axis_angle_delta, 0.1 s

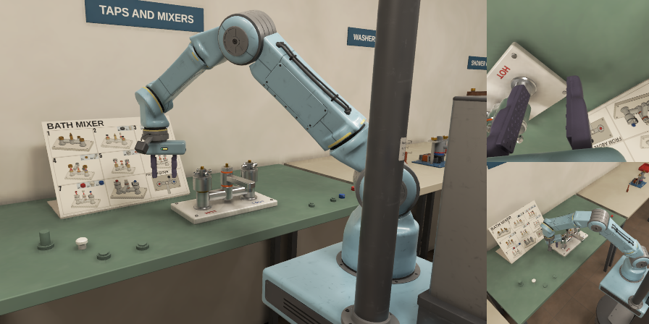R 564 274 149, -1 0 -100, 52 85 0, 40. Base. Camera -381 664 397, 80 -57 -21, -58 -82 1

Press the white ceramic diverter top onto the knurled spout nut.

position: -1.0 5.1 -1.5; rotation: 0.00 0.00 1.00 6.5
base: 0.0 0.0 0.0
